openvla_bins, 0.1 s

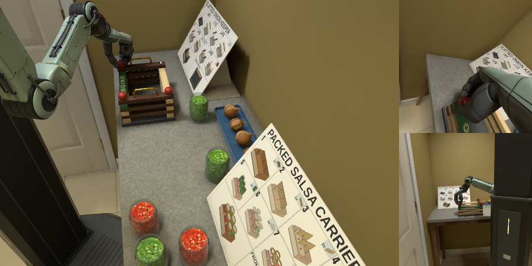R -315 -281 1137, -3 73 68, 55 -56 62, 18, tips 21 38 148, 30 74 148, 8 75 148, -13 52 67. Base. Camera 711, 2 -73 -68

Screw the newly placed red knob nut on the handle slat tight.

129 128 128 128 131 131 9 127 118 132 129 132 130 128 132 130 128 128 128 128 128 128
